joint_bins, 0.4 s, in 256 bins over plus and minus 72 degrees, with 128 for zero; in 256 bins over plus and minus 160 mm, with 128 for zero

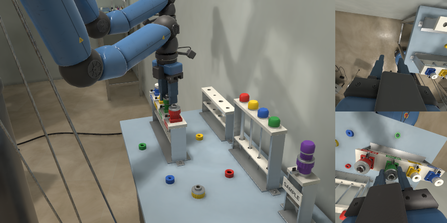R joints -39 11 90 0 -102 -166, 412 53 175, 0 0 -100, -42 91 0, 35. L joints 25 19 88 0 -108 -29, 505 411 226, 0 0 -100, -7 -100 1, 40. Torso joints 835. Base. Camera 192 -887 584, 20 88 -43, 97 -24 -4

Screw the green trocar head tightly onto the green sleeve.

128 128 128 128 128 132 1 128 128 128 128 128 128 109 128 128 128 128
